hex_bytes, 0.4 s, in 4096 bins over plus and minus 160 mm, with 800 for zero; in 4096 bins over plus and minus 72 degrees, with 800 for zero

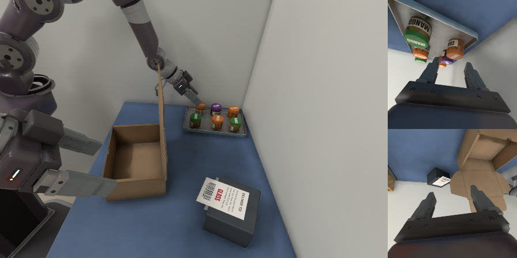R -135 258 213, 59 72 38, -53 -1 84, 84. L 43 411 729, 68 72 14, -20 0 98, 61. Base. Camera 497, 5 62 78, 100 -8 0

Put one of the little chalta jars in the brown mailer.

8018037FA8008008001B48738279B980A80380B59E800800800
